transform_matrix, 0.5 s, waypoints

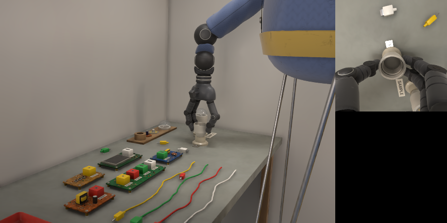R 440 -741 73, 0 0 -100, 91 -41 0, 45, tips 0 -34 176, 15 35 179, -15 33 178. Base. Camera 137 569 408, 32 -93 -20, -94 -33 2
matrix: 0.407 0.914 0.004 0.440 0.914 -0.407 0.000 -0.741 0.001 0.004 -1.000 0.073; gripper: 0.045; thumb: 0.000 -0.034 0.176; index: 0.015 0.035 0.179; middle: -0.015 0.033 0.178
base: 0.000 0.000 0.000

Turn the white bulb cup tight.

matrix: 0.627 0.779 0.004 0.440 0.779 -0.627 -0.001 -0.739 0.002 0.004 -1.000 0.074; gripper: 0.030; thumb: 0.000 -0.022 0.173; index: 0.015 0.023 0.175; middle: -0.015 0.023 0.175
base: 0.000 0.000 0.001
